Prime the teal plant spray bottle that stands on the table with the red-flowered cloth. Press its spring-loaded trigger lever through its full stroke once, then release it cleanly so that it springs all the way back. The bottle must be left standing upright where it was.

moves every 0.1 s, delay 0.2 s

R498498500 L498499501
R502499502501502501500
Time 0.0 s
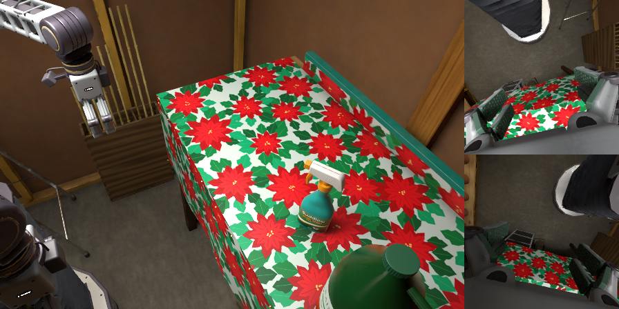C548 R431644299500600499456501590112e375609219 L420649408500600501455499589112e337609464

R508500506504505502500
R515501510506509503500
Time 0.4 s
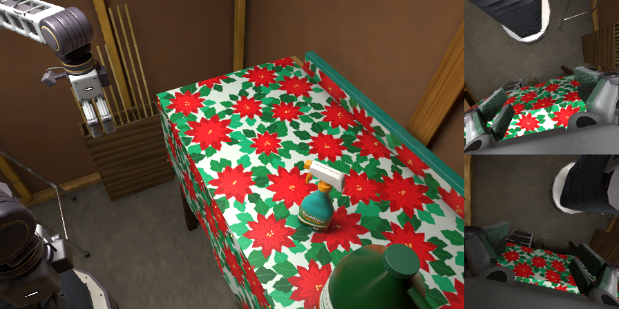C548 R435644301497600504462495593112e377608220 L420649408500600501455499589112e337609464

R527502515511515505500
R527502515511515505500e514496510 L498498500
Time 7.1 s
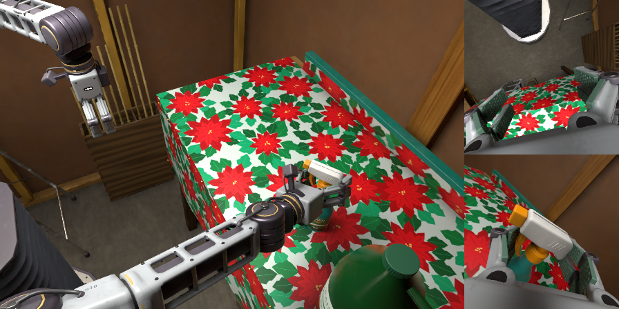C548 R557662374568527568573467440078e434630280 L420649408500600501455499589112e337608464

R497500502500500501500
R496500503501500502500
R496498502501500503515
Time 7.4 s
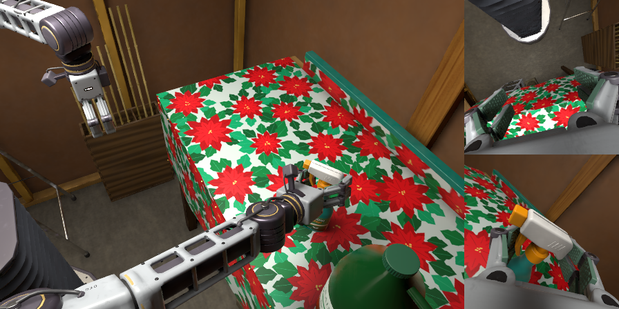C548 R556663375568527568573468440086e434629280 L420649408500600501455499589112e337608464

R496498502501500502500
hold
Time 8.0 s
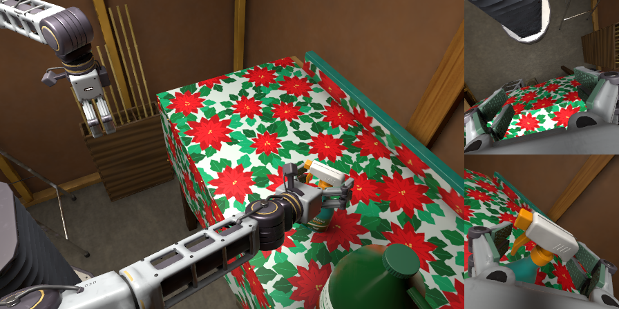C548 R556663375567528569574471439106e433628280 L420649408500600501455499589112e337608464

R477488479
R470486472
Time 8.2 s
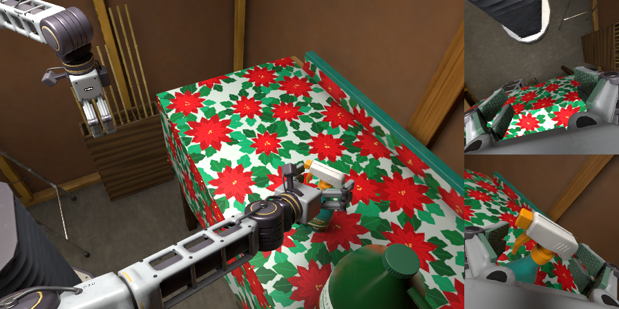C548 R554662374567528569574471439112e432626276 L420649408499600501455499589112e337608464

R466484468
R465484468
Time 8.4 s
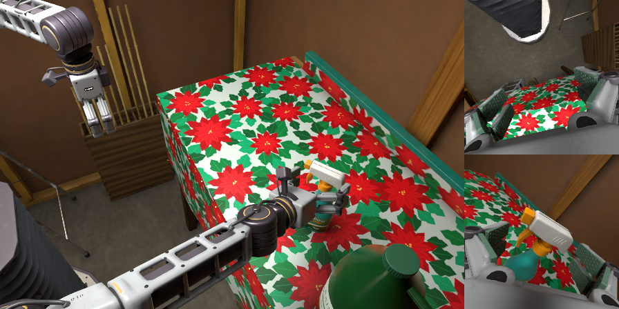C548 R549660368567528568574471439112e428622267 L420649408499600500455499589112e337608464

R470486474
R479490482 L499499501
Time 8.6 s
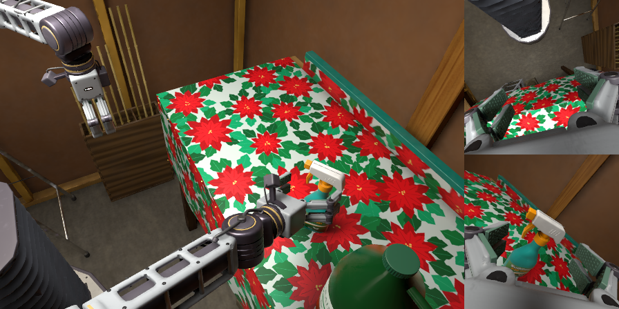C548 R542657361567528568574471439112e423618258 L420649408500600501455499589112e337608464

R489495492
R496498498
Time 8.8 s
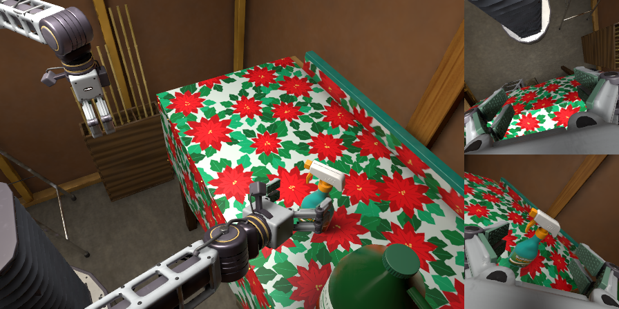C548 R536654355567528568574471439112e419616253 L420649408500600501455499589112e337609464

hold
hold
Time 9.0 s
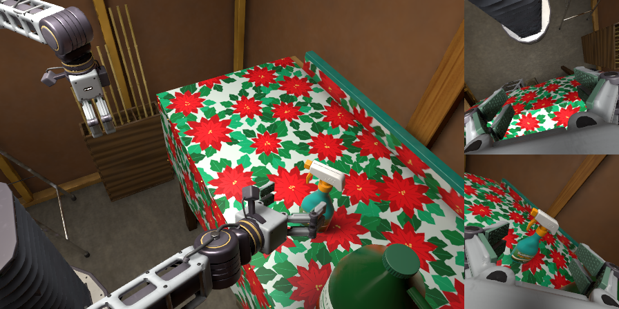C548 R535654354567528568574471439112e419615252 L420649408500600501455499589112e337609464

R498497500
hold
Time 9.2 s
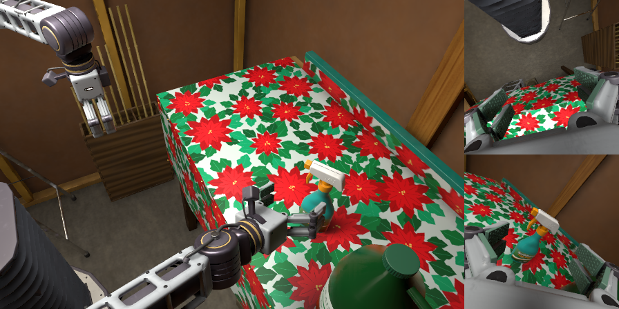C548 R535654354567528569574471439112e419615252 L420649408499600501455499589112e337609464

R498497500
R497495500
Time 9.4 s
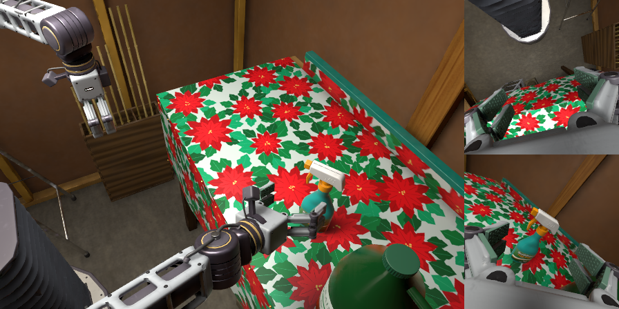C548 R535654354567528569574471439112e419615252 L420649408500600501455499589112e337609464

hold
R497496501
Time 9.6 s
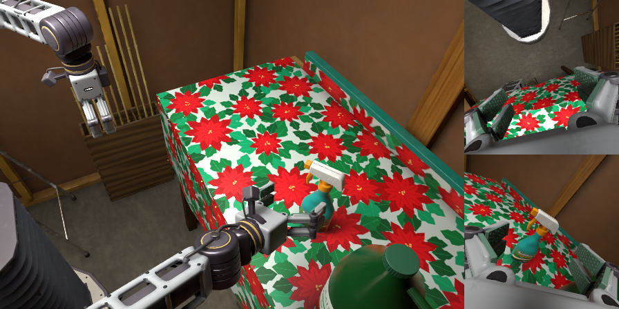C548 R535654354567528569574471439112e418615252 L420649408500600501455499589112e337609464

hold
hold
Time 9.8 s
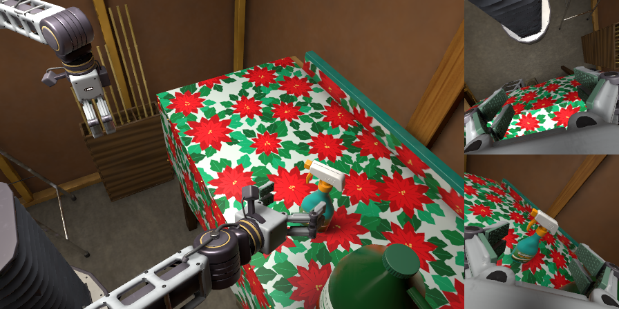C548 R534653354567528569574471439112e418614252 L420649408500600501455499589112e337609464

hold
hold
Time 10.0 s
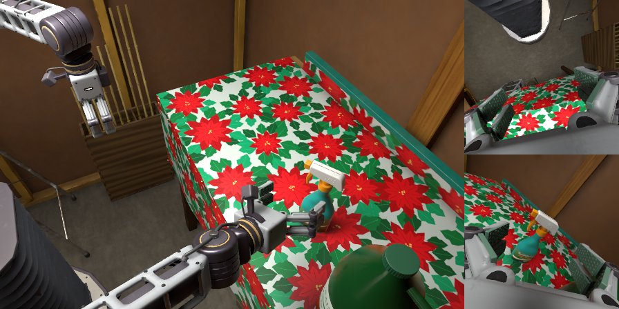C548 R534653354567528569574471439112e418614252 L420649408500600501455499589112e337609464

hold
hold
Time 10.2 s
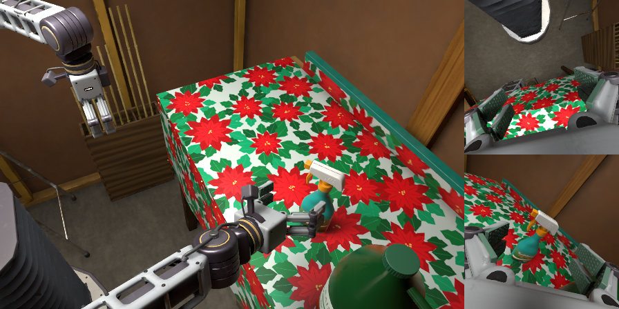C548 R534653354567528569574471439112e418614252 L420649408500600501455499589112e337609464

hold
hold
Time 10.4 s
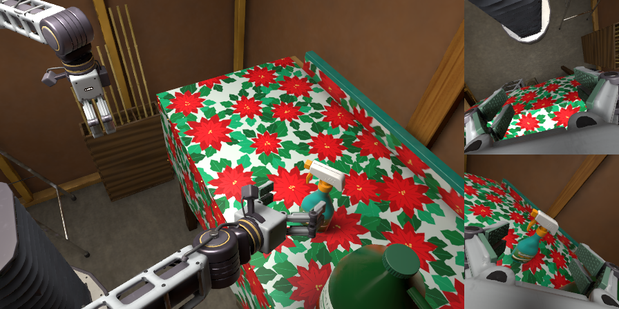C548 R534653354567528569574471439112e418614252 L420649408500600501455499589112e337609464

hold
hold
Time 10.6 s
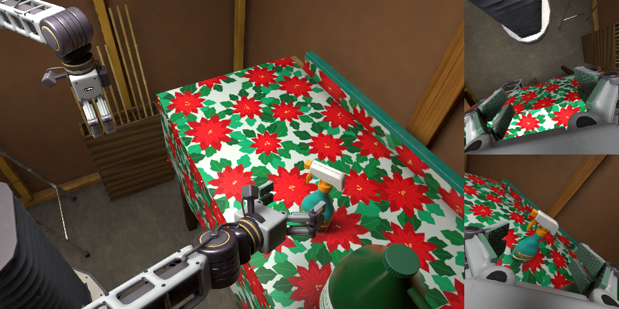C548 R534653354567528569574471439112e418614252 L420649408500600501455499589112e337609464

done
